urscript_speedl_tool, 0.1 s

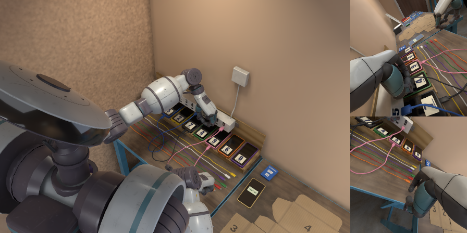R 92 1123 605, -5 99 -11, 80 11 59, 5, tips 24 40 133, 27 77 135, 8 55 93. L 139 1077 975, 1 100 -2, -76 2 65, 0, tips 25 -47 133, 28 -65 136, 9 -55 88. Base. Camera 1177, -1 72 69, 100 1 0

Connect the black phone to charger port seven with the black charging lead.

speedl(in_tool([0.000, 0.000, 0.000, 0.00, 0.00, 0.00]), a=5) # right
rq_move(244) # right
set_thumb([0.000, 0.000, 0.000]) # right
set_index([0.000, 0.000, 0.000]) # right
set_middle([0.000, 0.000, 0.000]) # right
speedl(in_tool([-0.015, -0.019, -0.005, 0.00, 0.00, 0.26]), a=5) # left
rq_move(254) # left
set_thumb([0.000, 0.000, 0.000]) # left
set_index([0.000, 0.000, 0.000]) # left
set_middle([0.000, 0.000, 0.000]) # left
set_base([0.000, 0.000, 0.00])
